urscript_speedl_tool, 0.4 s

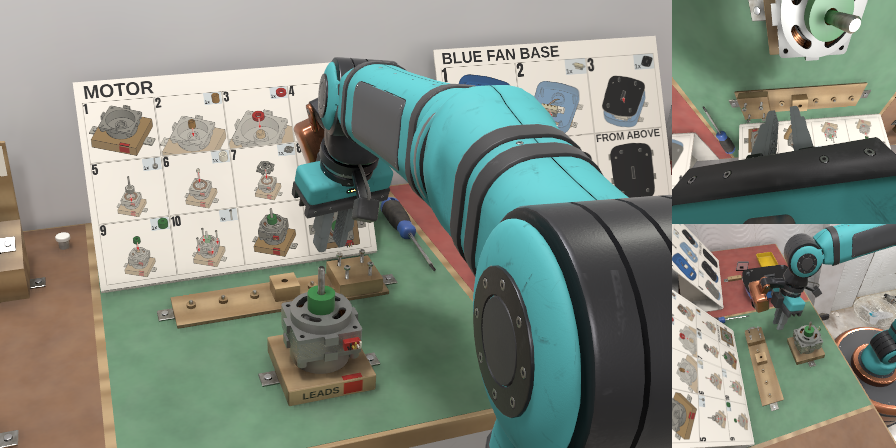R 4 521 896, -14 95 26, -88 0 -47, 18. Camera 655, 1 49 87, 100 -2 0

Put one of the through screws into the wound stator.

speedl(in_tool([-0.103, -0.110, 0.128, -0.14, 0.13, -0.54]), a=5)
rq_move(214)
